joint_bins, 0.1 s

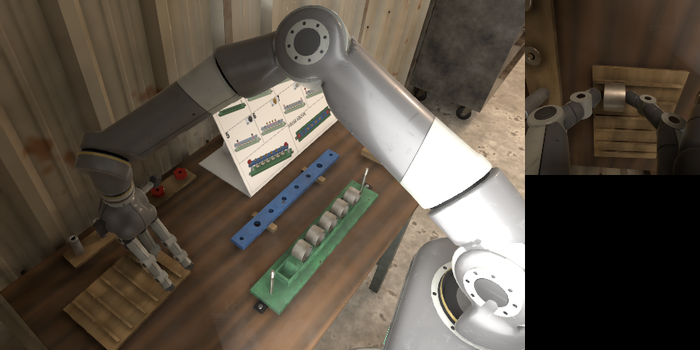R joints 22 62 45 82 -67 66 -154, 693 73 41, 0 0 -100, -99 13 0, 33, tips 0 -29 176, 30 122 159, 0 27 178, -30 125 157. Torso joints 814. Base. Camera 217 410 816, 32 -62 -72, -88 -47 2

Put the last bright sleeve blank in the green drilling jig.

128 128 128 128 128 128 128 41 128 129 128 128 128 128 128 126 128 128 128 128 128 128 128 128
